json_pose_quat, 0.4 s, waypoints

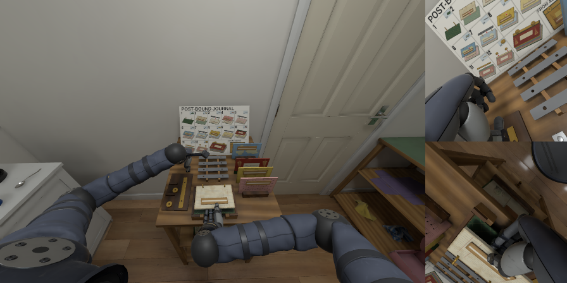R 398 97 69, 93 29 -22, -15 -23 -96, 0, tips 15 39 124, 21 53 126, 4 51 124, -13 49 121, -28 49 109. L 538 285 102, 4 1 -100, -94 -34 -5, 15, tips 17 -25 106, 17 -68 108, 6 -43 74, -10 -40 66, -21 -39 59. Base. Camera 132 28 631, 74 25 -63, 32 -95 0
{"right": {"position": [0.398, 0.097, 0.069], "rotation": [0.470, -0.667, 0.404, -0.414], "gripper": 0.000, "thumb": [0.015, 0.039, 0.124], "index": [0.021, 0.053, 0.126], "middle": [0.004, 0.051, 0.124], "ring": [-0.013, 0.049, 0.121], "little": [-0.028, 0.049, 0.109]}, "left": {"position": [0.538, 0.285, 0.102], "rotation": [0.018, -0.819, 0.573, -0.015], "gripper": 0.015, "thumb": [0.017, -0.025, 0.106], "index": [0.017, -0.068, 0.108], "middle": [0.006, -0.043, 0.074], "ring": [-0.010, -0.040, 0.066], "little": [-0.021, -0.039, 0.059]}, "base": [0.000, 0.000, 0.000]}

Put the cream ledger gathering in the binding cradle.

{"right": {"position": [0.399, 0.097, 0.059], "rotation": [0.457, -0.677, 0.421, -0.395], "thumb": [0.016, 0.073, 0.105], "index": [0.019, 0.024, 0.110], "middle": [0.004, 0.044, 0.120], "ring": [-0.011, 0.044, 0.119]}, "left": {"position": [0.563, 0.195, 0.081], "rotation": [0.019, -0.819, 0.573, -0.015], "gripper": 0.016, "thumb": [0.018, -0.025, 0.106], "middle": [0.006, -0.043, 0.075], "ring": [-0.010, -0.040, 0.065]}}
